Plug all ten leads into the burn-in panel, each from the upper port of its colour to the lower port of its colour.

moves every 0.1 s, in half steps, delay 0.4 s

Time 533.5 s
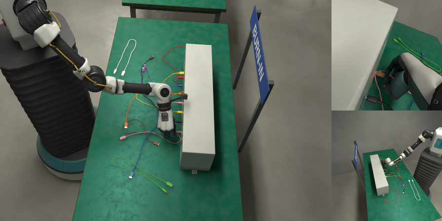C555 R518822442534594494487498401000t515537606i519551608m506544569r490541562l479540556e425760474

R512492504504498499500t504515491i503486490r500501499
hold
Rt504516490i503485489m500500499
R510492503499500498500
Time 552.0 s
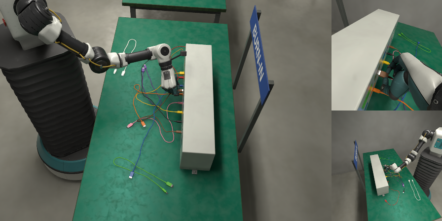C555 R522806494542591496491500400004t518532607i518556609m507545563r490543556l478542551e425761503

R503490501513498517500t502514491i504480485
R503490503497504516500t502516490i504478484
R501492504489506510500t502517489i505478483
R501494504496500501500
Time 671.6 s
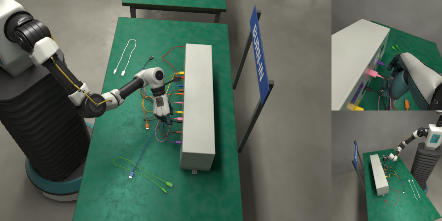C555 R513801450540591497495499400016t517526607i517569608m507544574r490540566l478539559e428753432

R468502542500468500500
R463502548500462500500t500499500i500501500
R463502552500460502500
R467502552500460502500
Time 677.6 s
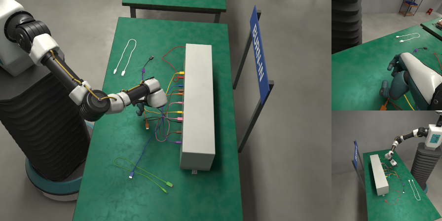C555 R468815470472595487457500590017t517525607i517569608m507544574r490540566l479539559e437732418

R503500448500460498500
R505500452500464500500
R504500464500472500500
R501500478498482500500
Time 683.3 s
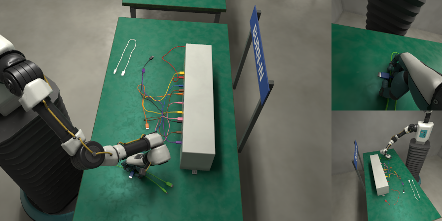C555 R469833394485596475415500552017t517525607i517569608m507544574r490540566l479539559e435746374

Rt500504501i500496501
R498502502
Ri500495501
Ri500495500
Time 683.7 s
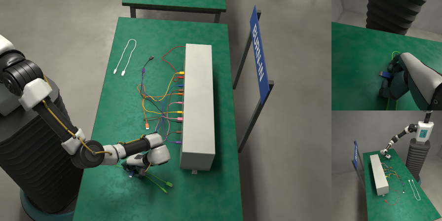C555 R469833394485596475414500552017t518525606i517569607m507544574r490540566l479539559e434747375

Rt499503500i500495500
Rt499498500i501495500
Ri501495500
Ri501495500
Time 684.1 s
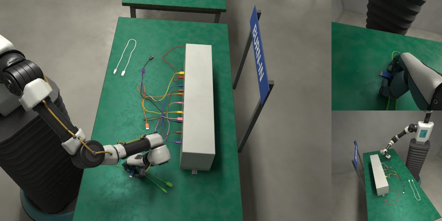C555 R469833394485596475414500552013t518527606i518566608m507544574r490540566l479539559e435747375

Ri500496501
Ri500496501
Ri500496501
Ri500495500
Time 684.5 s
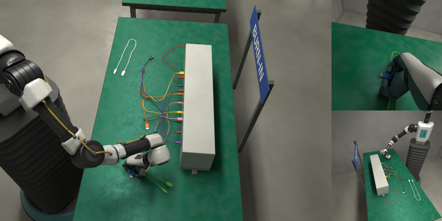C555 R469833394485596475414500552010t518527605i518560607m507544574r490540566l479539559e434747375

Ri500495500
Rt500503500i501497499
Rt500511497i502491494m500500497r500500498l500500498
Rt501519493i503485489r500500497
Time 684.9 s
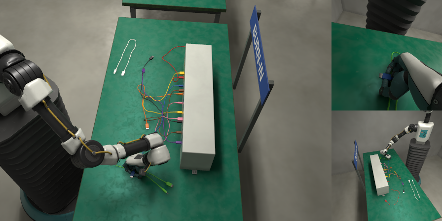C555 R468833394485596475414500552009t518526606i519556608m507544574r490540566l479539559e434747375

R498494502t501519491i504483487m500500497l501500497
R496480502t501519490i504479486m500500497r500500497
R496464506500504500500i504480487m500500497r500500497l501501498
R501452514500512500500t500514492i503483490m500500497l500500498
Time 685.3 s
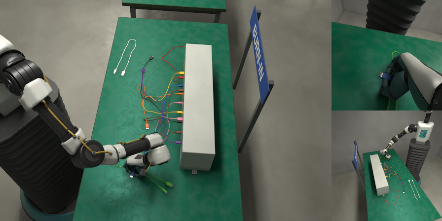C555 R469833394485596475414500552006t519529606i519555608m507544573r490540565l479539558e434747375

R502456528500522500500t500509494i503486492m500500497r500500497l500500498
R504470542500532500500t499506495i502488494m500500497l500500498
R505484550500538502500i502487493m500500497r500501497l500501498
R507490552500540502500m500500497r500501497l500501498
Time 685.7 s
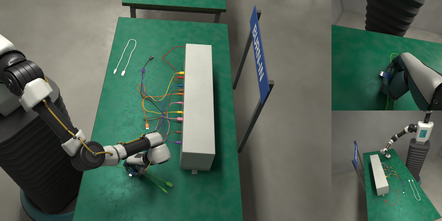C555 R469829394485596475415500553003t519532607i519556608m507544569r490540561l479540555e435744372

R507490552500540500500m500500497l500501498
R505488552500540498500m500501498r499501498
R505488550500542500500l500501499
R505490548500542500500
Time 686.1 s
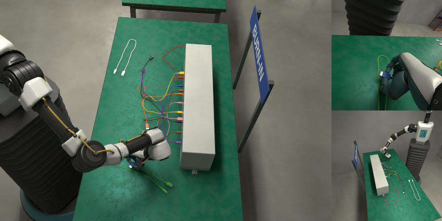C555 R470824403479596479430500571004t519532607i520557609m507544565r490541558l479540553e438738369

R505490544500540500500r500502499
R506490542500540498500
R506490540500540498500
R508490539500540500500
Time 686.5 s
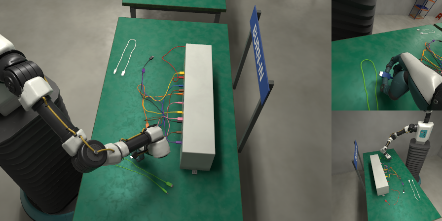C555 R471823413474595486453500588004t519532607i521557610m507545563r490542556l478542551e439736368

R506490536502540500500
R506490536500540500500
R506490534500540498500
R506490534500540498500
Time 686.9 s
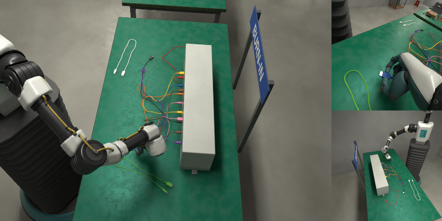C555 R472821421472596493476500597004t519532607i521557610m507545563r490543556l478542551e439732365

R506490530500540500500
R506490530500542500500
R506492528498542500500
R504492530498540498500
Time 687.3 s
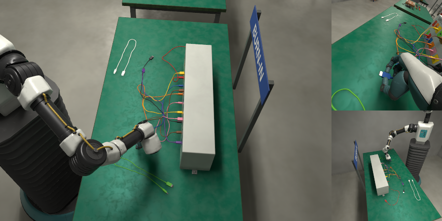C555 R474820429471596502507500600004t519532607i521557610m507545563r490543555l478542551e440727362

R504492530500540498500
R504490530500542500500t500508494i501485490
R503492522500534500500t500507495i501485491
R501494514t501509493i502484489
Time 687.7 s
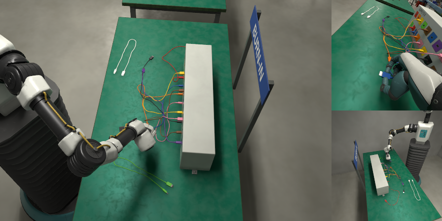C555 R475818435472596510536501593004t519532607i521557610m507545563r490543555l478542551e440723360

Rt500509494i503485490
Rt499506495i503487492
hold
hold
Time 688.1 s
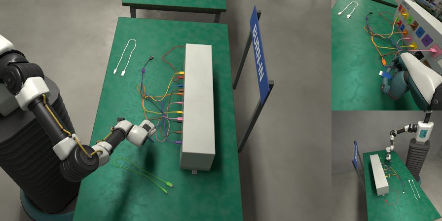C555 R476817440476596517557500582004t519532607i518556609m507545563r490543555l478542551e434728358

hold
R501494512500516500500
R503490520500532500500
R504488526500542500500
R504490526500542498500
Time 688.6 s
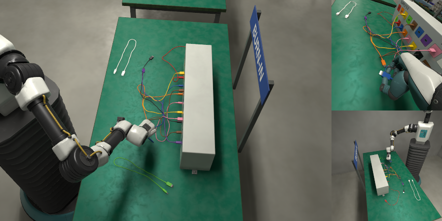C555 R477817440476596517557500582004t520532607i518556609m507545563r490543555l478542551e433729358

R504490526500540498500t498506495
R504490526500540500500t498507495i503486492
R506490526500542500500t498506495i503487492
R506492526500542500500
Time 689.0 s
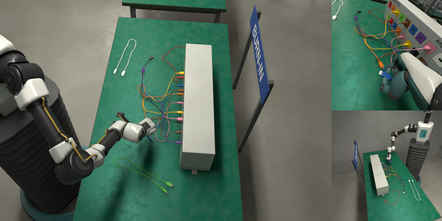C555 R477816443478596520568500573004t520532607i518556609m507545563r490543555l478542551e427735357

R505492524498540500500
R505492524498540500500
R505490522500540500500
R505490522500540500500
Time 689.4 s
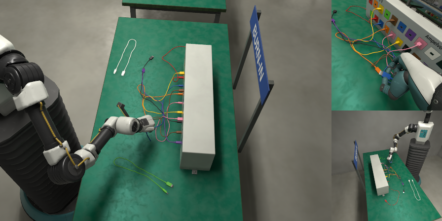C555 R479814448486596526588500547004t519532607i518556609m507545563r490543555l478542551e418747361

R505492522498540498500
R505492522498540500500
R505492520498540500500t498507494i503486491
R507492518500540500500t498506495i503487492
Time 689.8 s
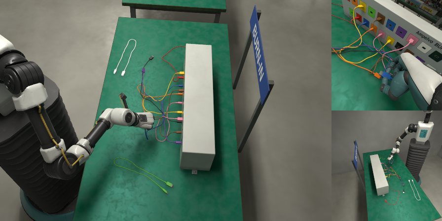C555 R480813452493596528597500524004t519532607i518556609m507545563r490543555l478542551e409760371

R505492516500540500500
R505490516498540500500t498506495
R505490514498540500500
R505490512498540500500t498507494i503486491
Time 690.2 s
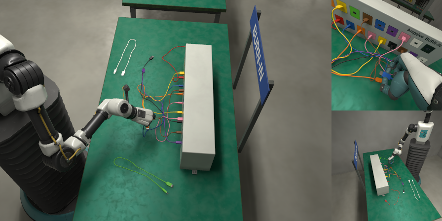C555 R482811457502596529600500492004t519532607i518556609m507545563r490543555l478542551e402769384

R508492508500540500500t498506495i503486492
R508492506500540500500
R506490504500540500500
R506490504498540500500
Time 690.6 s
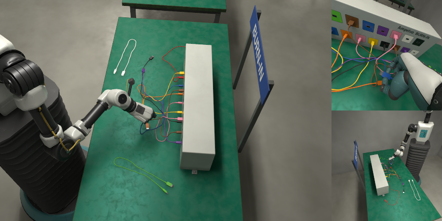C555 R484810459509596528595500467004t519532607i518557609m507545563r490543555l478542551e398774399

R506490502498540500500
R508490502498540500500
R508490502500540500500
R506490502500538500500
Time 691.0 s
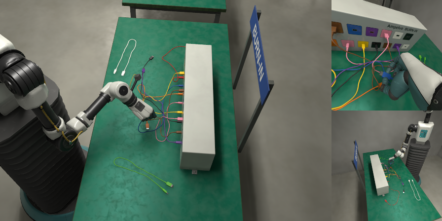C555 R485809460516596524582501442004t518532607i518557609m507545563r490543555l478542551e399776410

R504492502500530500500
R504492500498522500500
R502494500498512500500
hold
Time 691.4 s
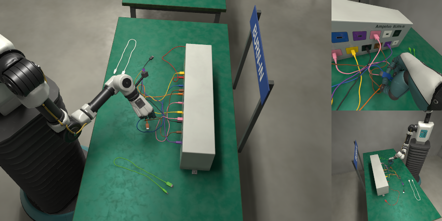C555 R488807461523596517559500419004t518532607i518557609m507545563r490543555l478542551e402776420

hold
B501501500
B505505496
B514512488
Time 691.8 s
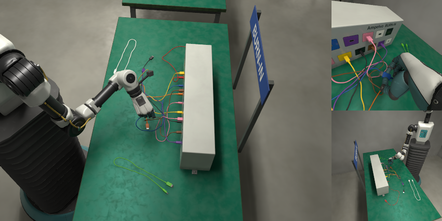C555 R489806460526596513545500411004t518532607i518557609m507545563r490543555l478542551e405774425

B525521480
B534528474
B541533469
B544536467
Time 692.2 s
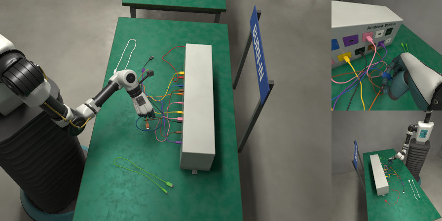C555 R489806460526596513544500410004t518532607i518557609m507545563r490543555l478542551e405774426

B545537466
B542535467
B537530471
B530524477
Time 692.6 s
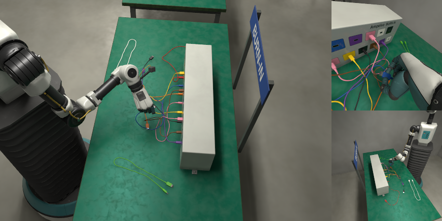C555 R489806468527596511538500407004t518532607i518557609m507545563r490543555l478542551e403774441

B521517484
B510508492
hold
hold
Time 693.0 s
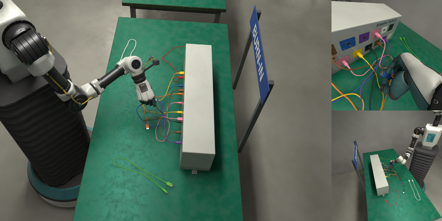C555 R491806478527596508528500404004t518532607i518557609m507545563r490543555l478542551e403774458

hold
hold
hold
hold
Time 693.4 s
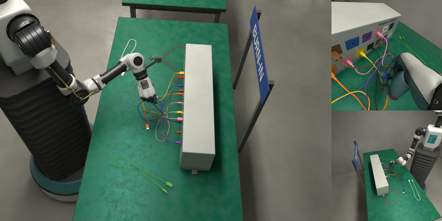C555 R492806481528596507525500403004t518532607i518557609m507545563r490543555l478542551e403775463

hold
hold
hold
Rt497506495
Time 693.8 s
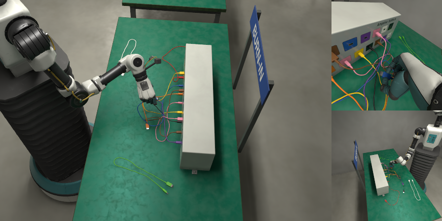C555 R492806480528596507525500403004t518532607i518557609m507545563r490543555l478542551e403774463

hold
R506496501500504500500
R518496501500512500500
R536498501500520500500
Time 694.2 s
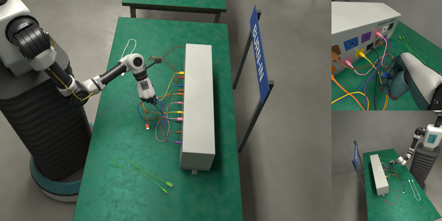C555 R492806481528596507525500403004t518532607i518557609m507545563r490543555l478542551e403774463

R548498499500526500500
R555498500500528500500
R553496500500528500500
R542496500500524500500
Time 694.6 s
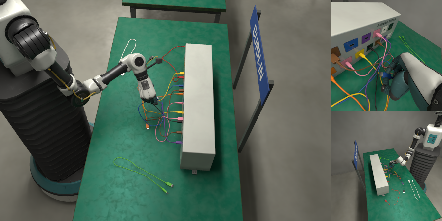C555 R494806480528596506522500402004t516532607i518557609m507545563r490543555l478542551e405774464

R530496500500518500500
R516496498
hold
R498496500500500498500
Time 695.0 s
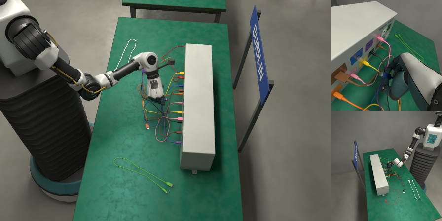C555 R505807480528596501503500400004t516532607i518557609m507545563r490543555l478542551e418768470

hold
hold
hold
hold
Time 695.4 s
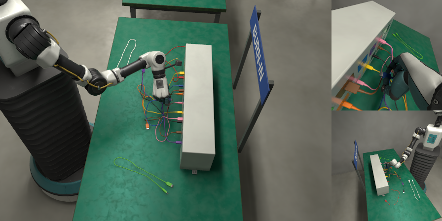C555 R509807480528596499495500400004t516532607i518557609m507545563r490543555l478542551e423765473

R500496500
R508494499499504496500
R518494499501506490500
R524494498502508486500
R526494498502510484500t501506495
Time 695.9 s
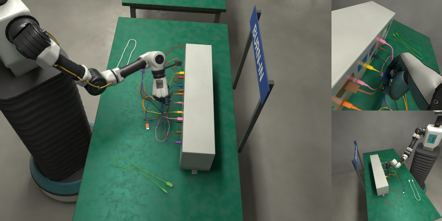C555 R509807480529596499495500400004t516532607i518557609m507545563r490543555l478542551e423765473

R528492500502510484500
R526494500500508484500
R524494498500508486500
R522494499502508486500
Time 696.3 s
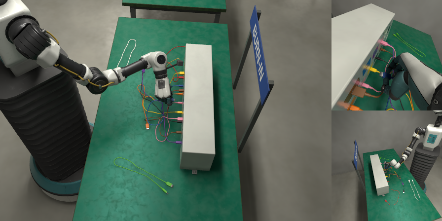C555 R514806479535594498491501400004t516532607i518557609m507545563r490543555l478542551e425764474

R518494499
R510494501499502494500
hold
R498496500
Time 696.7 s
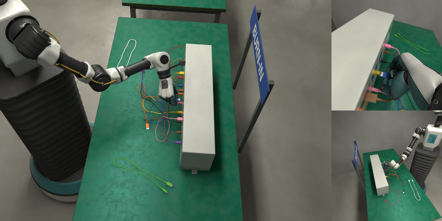C555 R520806479545589496485503401004t517532607i518557609m507545563r490543555l478542551e428761476

hold
hold
hold
hold
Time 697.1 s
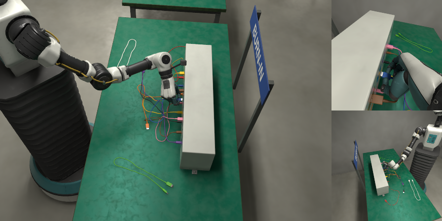C555 R522805479548588495483503401004t517532607i518557609m507545563r490543555l478542551e429760477

R496496499
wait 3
R498496500500498500500
R500496500500496500500
R502498500
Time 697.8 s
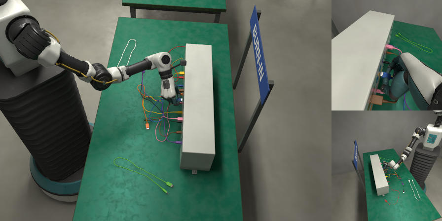C555 R522805479548588495483503401004t517532607i518557609m507545563r490543555l478542551e429760477

R502496500502498500500
R502496500506500499500
R500496500506500499500
R500496500498500500500t499507494i503485491
R502496500488500502500t500509493i504484489
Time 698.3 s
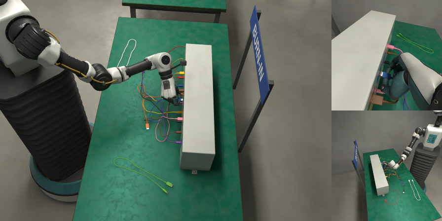C555 R523806479548588496485503401004t517532607i518557609m507545563r490543555l478542551e429760476

R502496502492500501500t500507494i503485491
R500496502502500500500t500509493i503484490
Rt501511492i504482488
Rt501513491i504480487
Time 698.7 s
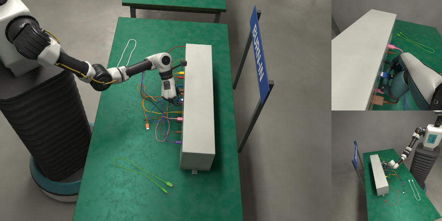C555 R523806479548588496485504401004t517532607i519557609m507545563r490543555l478542551e429760476

Rt501515490i504479485
Rt502517488i505477483
hold
R500494500503500504500i505478485
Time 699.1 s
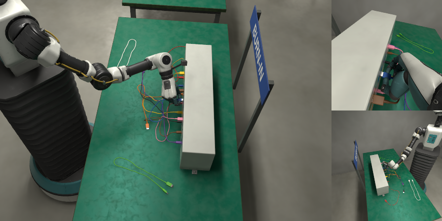C555 R523806479547588496485503401004t517532607i519557609m507545563r490543555l478542551e430760477

R500492500508500511500
R502490500505500519500
R502490500493502521500
R502492500493502521500
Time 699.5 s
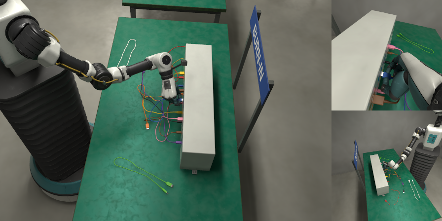C555 R523806479547588496485503401004t517532607i519556609m507545563r490543555l478542551e430760477

R502492500507500519500
R502492500511500517500
R502492500496500515500
R502492500492500515500
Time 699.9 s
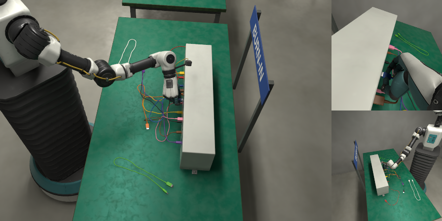C555 R523805479536593495484501401004t517532607i518557609m507545563r490543555l478542551e434756478

R502492500506500513500
R502492500511500508500
R502494500504500499500
R502496500495500495500
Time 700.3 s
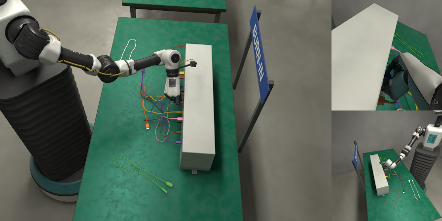C555 R523805479526597497484502401003t516532607i518557609m507545563r490543555l478542551e438751481

hold
hold
hold
R502498500503498495500
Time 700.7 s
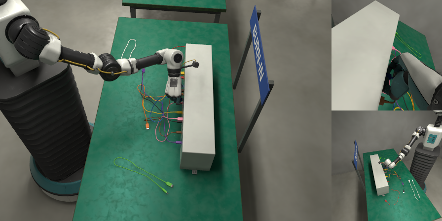C555 R523804479520598500484503401003t516533607i518557609m507545563r490543555l478542551e440749481

R504498497505496493500
R506496499498500500500
R508492501493506507500
R508494501496502503500
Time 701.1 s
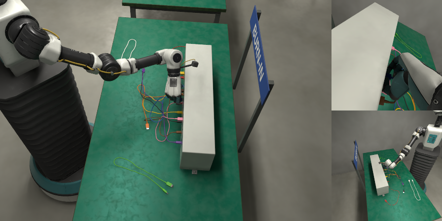C555 R523804479522597498484502401003t516533607i518557609m507545563r490543555l478542551e440749482

R508496499505496493500
hold
R506494499499500496500
R506494501498502500500
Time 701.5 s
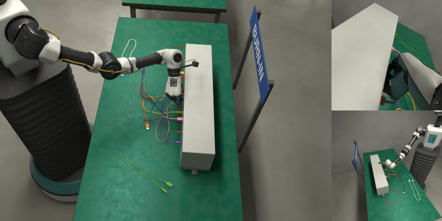C555 R523804479521598496483500401003t515533607i518557609m507545563r490543555l478542551e441748482

hold
hold
R502496500
R498496500t504514492i504483489
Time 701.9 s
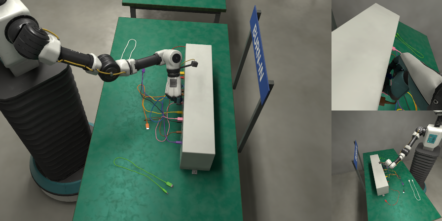C555 R524804479524597498485502401003t515533607i518557609m507545563r490543555l478542551e439750481

Rt501505497i501493497
R498496500t499499500i500501500
Rt499497500i500503500
Rt500494499i500504499
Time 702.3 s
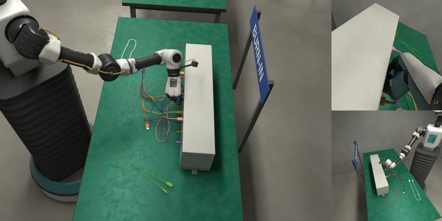C555 R523804479524597498484502401003t515533607i518557609m507545563r490543555l478542551e440750481

Rt501490500i499511498m500499505r500498504l500498504
Ri499509498m500499506l500499503
Rt501500500i499505499m500500506r500498507l501498506
Rt502504499m499500506r500500504l500500503
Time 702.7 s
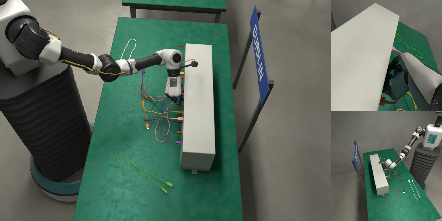C555 R524804479524597498484502401006t515531608i518559610m507545563r490543555l478542551e439750481

R492498501497500496500i500499500m499500505r500500503l500500503
R488500502495498493500i500499500m500499504r500500502l500500502
R486500500495496491500r500500502
R488498500497496490500i500499500r500500502
